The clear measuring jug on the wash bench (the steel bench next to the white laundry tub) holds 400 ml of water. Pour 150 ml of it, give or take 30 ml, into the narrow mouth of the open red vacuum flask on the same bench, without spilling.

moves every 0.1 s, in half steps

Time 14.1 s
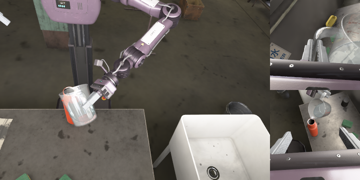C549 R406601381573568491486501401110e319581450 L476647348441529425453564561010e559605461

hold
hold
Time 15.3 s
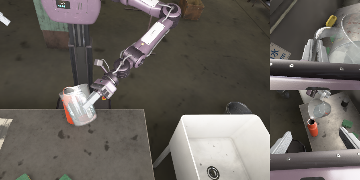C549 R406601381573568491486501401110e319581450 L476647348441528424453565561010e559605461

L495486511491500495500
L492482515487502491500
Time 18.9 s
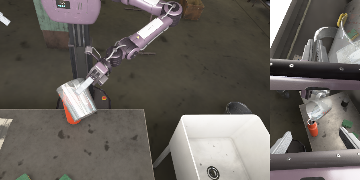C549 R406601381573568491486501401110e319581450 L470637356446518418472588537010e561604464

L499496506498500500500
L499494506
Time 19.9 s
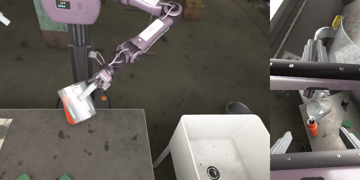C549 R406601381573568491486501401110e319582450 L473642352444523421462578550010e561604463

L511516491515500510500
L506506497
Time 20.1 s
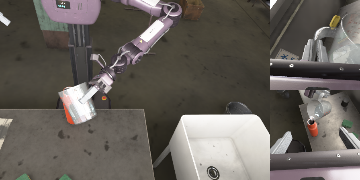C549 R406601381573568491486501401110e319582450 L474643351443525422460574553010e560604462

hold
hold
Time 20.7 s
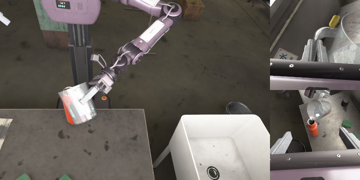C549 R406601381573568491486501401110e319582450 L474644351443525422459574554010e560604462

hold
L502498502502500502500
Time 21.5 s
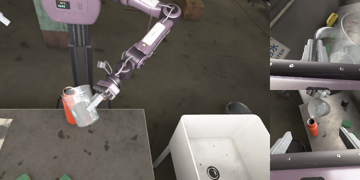C549 R406601381573568491486501401110e319582450 L481650347443530423448559562010e560606462

L545532509520484518500
L550536515518482518500e508508517
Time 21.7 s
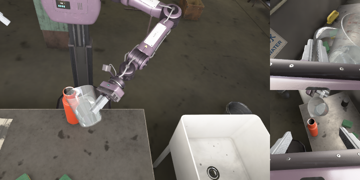C549 R406601381573568491486501401110e319582450 L486654348446532422440550562010e561607464

L550538521518480518500e508504517
L551542529516478518500
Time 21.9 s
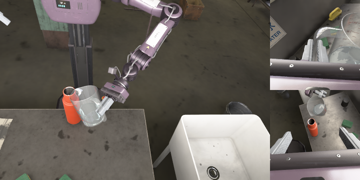C549 R406601381573568491486501401110e319581450 L492659351450534420432542560010e562607467

L552542533516478518500
L550544537514478519500
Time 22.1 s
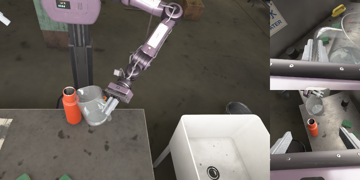C549 R406601381573568491486501401110e319582450 L498664354455535418424534556010e564608471

L549544541512478519500
L549548547512476519500
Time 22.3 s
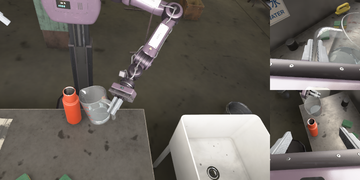C549 R406601381573568491486501401110e319582450 L503669359460536415417526550010e565610475

L549550549512476519500
L548554553510476519500
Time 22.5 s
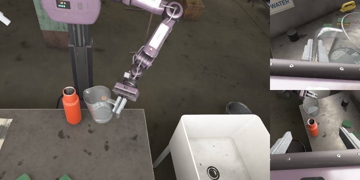C549 R406601381573568491486501401110e319581450 L507674363465536414413520544010e566611479

L546556554508476519500
L544560556508476519500
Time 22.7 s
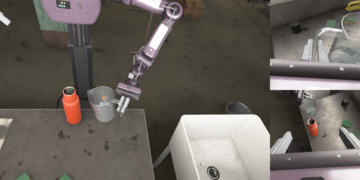C549 R406601381573568491486501401110e319581450 L514682370472537411407511534010e567612483

L544564558508476519500
L540570558506476517500e496518502
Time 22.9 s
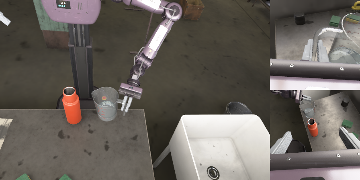C549 R406601381573568491486501401110e319581450 L519690376478537410403504525010e567613485

L538574554504476516500
L533572545501482512500
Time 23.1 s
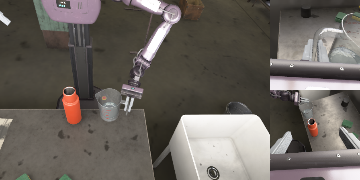C549 R406601381573568491486501401110e319581450 L523699382484537409401499517010e567616485

L528572535501488506500
L516560520500494504500
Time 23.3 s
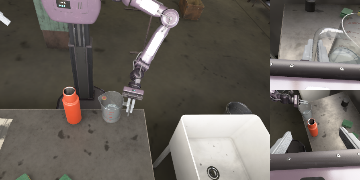C549 R406601381573568491486501401110e319581450 L526707385487537408401498513010e565620484

L507546509
L502530504
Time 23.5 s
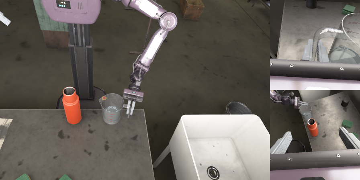C549 R406601381573568491486501401110e319581450 L526711385487537408401497513010e564623482

L500518504
hold
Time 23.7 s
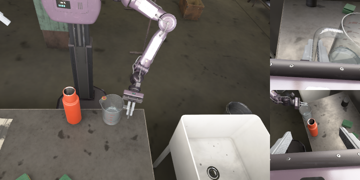C549 R406601381573568491486501401110e319581450 L527713385487537408401496513010e563625482

hold
hold
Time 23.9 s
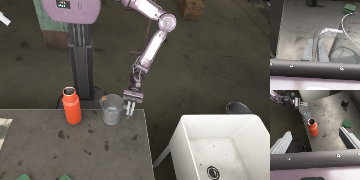C549 R406601381573568491486501401110e319581450 L527713385487537408401496513010e563625482

hold
L500500502500500498519
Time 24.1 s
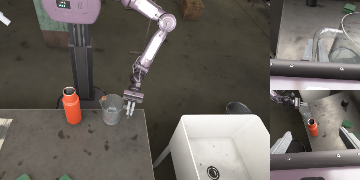C549 R406601381573568491486501401110e319581450 L527713385487537408401496513009e563625482

L500500502
hold
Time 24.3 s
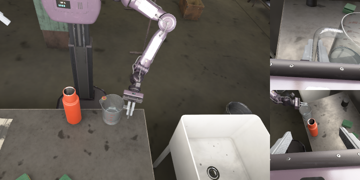C549 R406601381573568491486501401110e319581450 L527713385487537408401496512009e563625481

hold
hold
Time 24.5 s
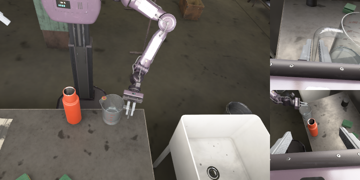C549 R406601381573568491486501401110e319581450 L527713385487538408401497513023e563625481

hold
hold
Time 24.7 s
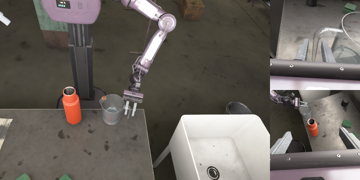C549 R406601381573568491486501401110e319581450 L527713385487537408401497513028e563625481

hold
L499496506
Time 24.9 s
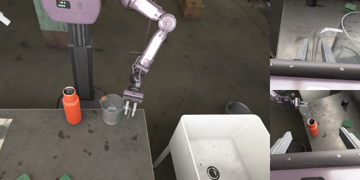C549 R406601381573568491486501401110e319581450 L527713385487537408401497513028e563625481

L499494512
L503490524
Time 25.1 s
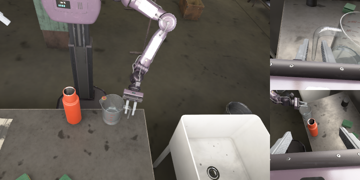C549 R406601381573568491486501401110e319581450 L527713387487537408401497512028e563625482

L506484538
L508476553e515472525
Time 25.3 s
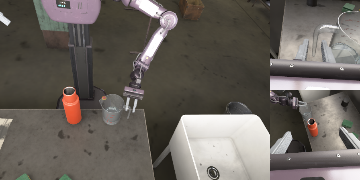C549 R406601381573568491486501401110e319581450 L528711392487538408401497512028e564623485

L509468565
L509460569500500500540
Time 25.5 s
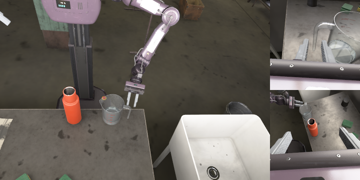C549 R406601381573568491486501401110e319581450 L529707399488538408401497512028e566619489

L508454574500500500540
L507450570498500500540
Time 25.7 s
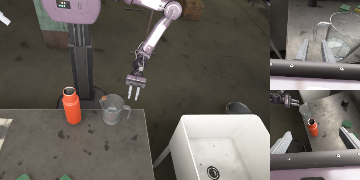C549 R406601381573568491486501401110e319581450 L529703405488538408401497512028e568614495

L509446565498500500540
L508448553500502500540
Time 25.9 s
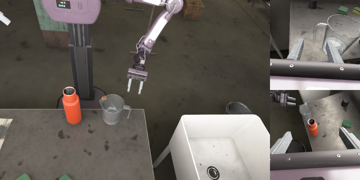C549 R406601381573568491486501401110e319581450 L531696414488538408401497512058e569608501

L504454542500502500540
L503464530498500500540
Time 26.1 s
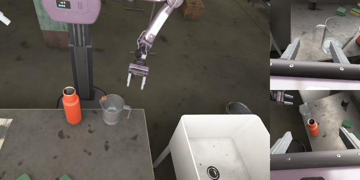C549 R406601381573568491486501401110e319581450 L531691418487538408401497513071e569602506

L502478520498500500540
L499488510500500500532
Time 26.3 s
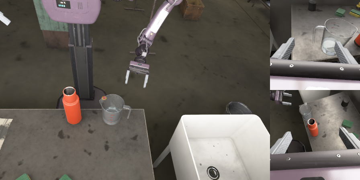C549 R406601381573568491486501401110e319581450 L531689419487537408401497513100e569600509

L500494504
hold
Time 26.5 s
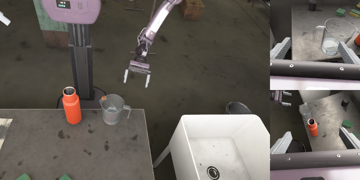C549 R406601381573568491486501401110e319581450 L532689420488538408401497512110e569599509

L498498502
hold
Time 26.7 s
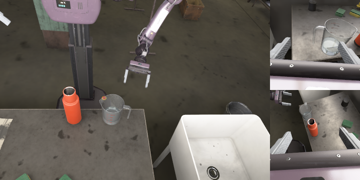C549 R406601381573568491486501401110e319581450 L531689420487538408401497512110e569599509

hold
hold
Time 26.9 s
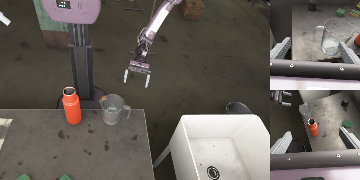C549 R406601381573568491486501401110e319581450 L531689420487538408401497512110e569599509

hold
hold
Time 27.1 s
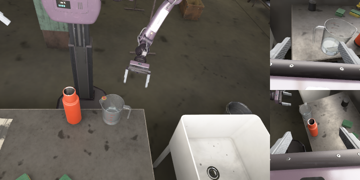C549 R406601381573568491486501401110e319581450 L531689420487538408401497512110e569599509

L500500500
hold
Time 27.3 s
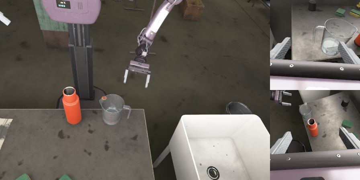C549 R406601381573568491486501401110e319581450 L532689419487538408401497512110e569599509

L498500502
hold
